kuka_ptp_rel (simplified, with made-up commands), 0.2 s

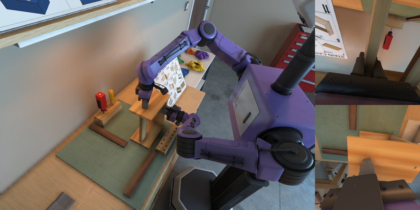R joints 118 12 56 79 -31 -84 78, 535 -36 288, 1 0 -100, -1 -100 0, 0. L joints 71 -9 55 85 -53 105 -93, 473 -165 172, 95 -31 -1, 31 95 1, 20. Torso joints 847. Base. Camera 424 537 874, 6 -71 -70, -98 -17 9

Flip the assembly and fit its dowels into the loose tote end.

R: PTP_REL {A1 -0.13, A2 -0.20, A3 0.34, A4 -1.29, A5 1.35, A6 -1.10, A7 -0.68}
R: GRIP(5.0)
L: PTP_REL {A1 -0.56, A2 -0.34, A3 0.22, A4 -2.90, A5 1.49, A6 -3.25, A7 1.04}
L: GRIP(0.1)
